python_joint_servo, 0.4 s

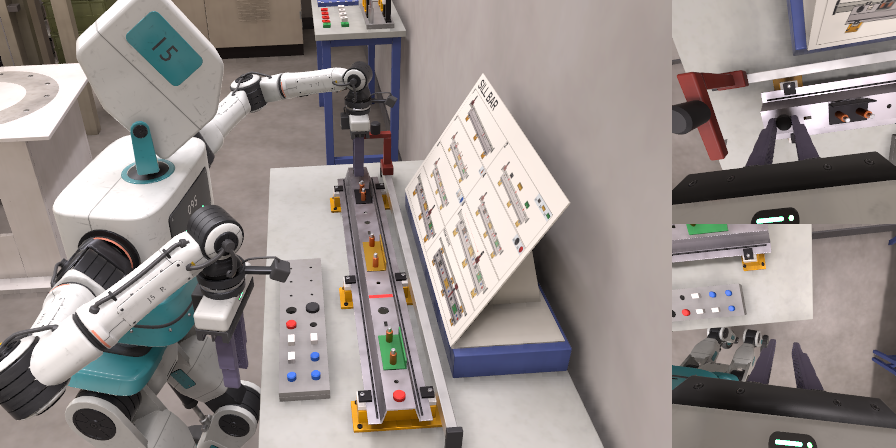R joints 137 72 -104 114 116 -112 45, 338 -350 214, 0 0 -100, 0 -100 0, 31. L joints 116 82 -103 90 -86 103 -159, 397 524 103, -1 0 -100, 23 -97 0, 28. Torso joints 297. Base. Camera 648 -1070 982, -16 82 -55, 98 18 -3
right.servo_j([2.391, 1.259, -1.816, 1.983, 2.028, -1.958, 0.779])
right.gripper.move(0.031)
left.servo_j([2.024, 1.438, -1.798, 1.577, -1.505, 1.799, -2.767])
left.gripper.move(0.028)
torso.move(0.297)
base.move(0.000, 0.000, 0.000)

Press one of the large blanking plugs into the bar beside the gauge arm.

right.servo_j([2.388, 1.251, -1.817, 1.978, 2.029, -1.956, 0.780])
left.servo_j([1.993, 1.447, -1.810, 1.584, -1.510, 1.755, -2.769])
left.gripper.move(0.019)
